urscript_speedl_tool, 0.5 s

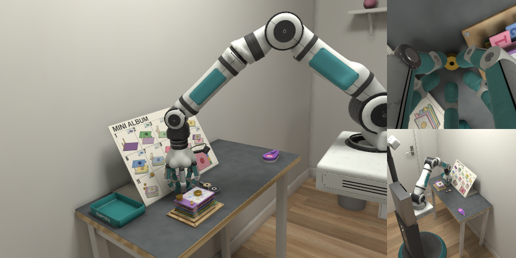R -71 497 955, 0 100 0, -51 0 -86, 29, tips 0 -22 146, 21 -7 147, 14 18 147, -13 18 146, -22 -7 146. Base. Camera 1339, -2 29 96, 100 7 0

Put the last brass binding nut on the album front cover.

speedl(in_tool([0.001, -0.001, 0.017, 0.00, 0.00, -0.04]), a=5)
rq_move(209)
set_thumb([0.000, 0.000, 0.000])
set_index([0.000, 0.000, 0.000])
set_middle([0.000, 0.000, 0.000])
set_ring([0.000, 0.000, 0.000])
set_little([0.000, 0.000, 0.000])
set_base([0.000, 0.000, 0.000])
